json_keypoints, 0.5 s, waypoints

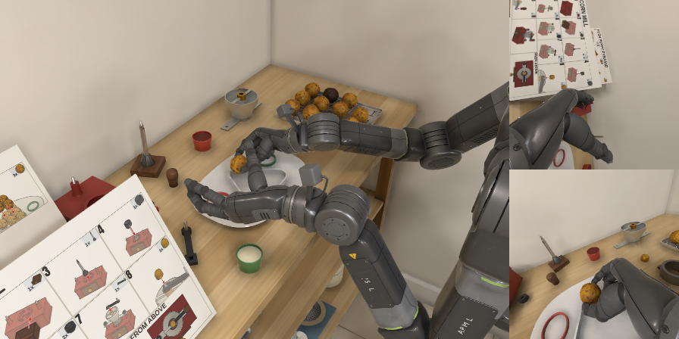R 606 6 58, 49 59 -64, 77 -64 0, 26, tips 16 17 124, 15 71 125, 6 45 63, -10 43 56, -22 42 51. L 460 274 270, 89 -44 14, -46 -81 37, 96, tips 15 12 123, 21 -106 124, 4 -106 125, -13 -107 122, -28 -104 102. Base. Camera 45 801 772, 44 -66 -61, -84 -54 -1
{"right": {"points": [546.9, -64.6, 134.9, 587.9, 21.0, 57.9, 623.2, -8.5, 57.8], "thumb": [15.7, 16.8, 124.2], "index": [15.5, 70.5, 125.4], "middle": [6.0, 45.1, 63.0], "ring": [-10.4, 43.2, 55.9], "little": [-22.2, 42.3, 51.2]}, "left": {"points": [353.6, 326.7, 252.5, 433.2, 227.1, 291.4, 486.7, 320.6, 248.2], "thumb": [15.0, 12.0, 123.1], "index": [21.1, -105.6, 124.2], "middle": [4.0, -106.2, 125.3], "ring": [-12.5, -106.9, 121.5], "little": [-28.1, -104.4, 102.2]}, "base": [0.0, 0.0, 0.000]}

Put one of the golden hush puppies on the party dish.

{"right": {"points": [548.2, -64.4, 114.7, 595.1, 16.3, 37.7, 618.7, -3.4, 37.6], "thumb": [16.2, 27.6, 122.9], "index": [16.7, 59.1, 123.1], "middle": [6.0, 45.2, 63.0], "ring": [-10.8, 42.8, 55.5], "little": [-21.8, 42.2, 51.1]}, "left": {"points": [353.5, 326.6, 252.5, 433.1, 227.0, 291.3, 486.6, 320.5, 248.3]}, "base": [0.0, 0.1, 0.000]}
